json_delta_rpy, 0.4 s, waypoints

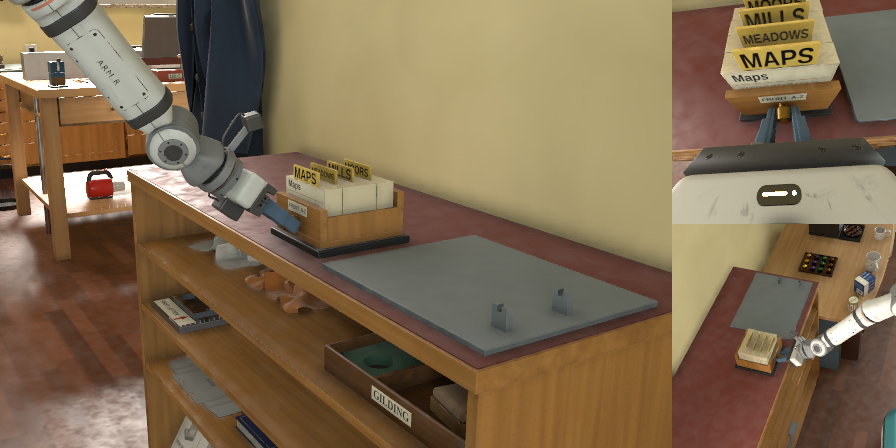R 736 -8 40, 76 -12 -64, -16 -99 0, 21. Base. Camera 51 -933 354, 62 74 -27, 76 -65 0

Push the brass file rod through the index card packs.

{"arm": {"position": {"x": 0.8, "y": -0.5, "z": 0.6}, "rotation": {"roll": -0.2, "pitch": -0.4, "yaw": -0.2}, "grip": 0.40}}
